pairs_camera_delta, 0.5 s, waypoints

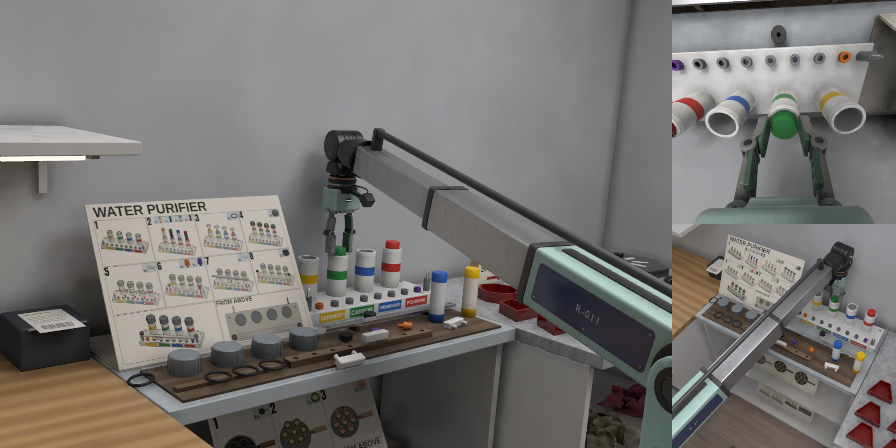R 6 51 1767, -5 98 17, -77 7 -63, 37. Base. Camera 495, 6 -98 -17

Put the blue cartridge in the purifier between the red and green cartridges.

position x=+5 y=-16 z=-4 grip=+13 | base forward=+0 left=+0 turn_left=+0.0
